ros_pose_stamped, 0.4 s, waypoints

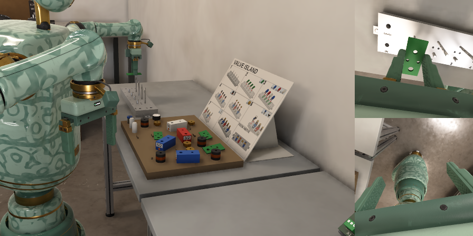R 311 -340 182, 0 0 -100, -50 -86 0, 110. L 224 714 111, -1 -1 -100, 36 -93 1, 31. Base. Camera 531 -1057 520, -5 94 -34, 100 6 3
right_pose: {position: {x: 0.3107, y: -0.3405, z: 0.1818}, orientation: {x: -0.965, y: 0.261, z: -0.001, w: 0.001}}
right_gripper: {position: 0.1100}
left_pose: {position: {x: 0.2242, y: 0.7144, z: 0.1114}, orientation: {x: 0.983, y: 0.183, z: -0.004, w: 0.003}}
left_gripper: {position: 0.0308}
base: {forward: 0.0000, left: 0.0000, turn_left: 0.000}

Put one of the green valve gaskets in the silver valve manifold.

right_pose: {position: {x: 0.3109, y: -0.3406, z: 0.1817}, orientation: {x: -0.965, y: 0.261, z: -0.001, w: 0.001}}
left_pose: {position: {x: 0.2229, y: 0.7134, z: 0.1019}, orientation: {x: 0.983, y: 0.183, z: 0.001, w: 0.005}}
left_gripper: {position: 0.0000}
base: {forward: 0.0000, left: 0.0001, turn_left: 0.000}
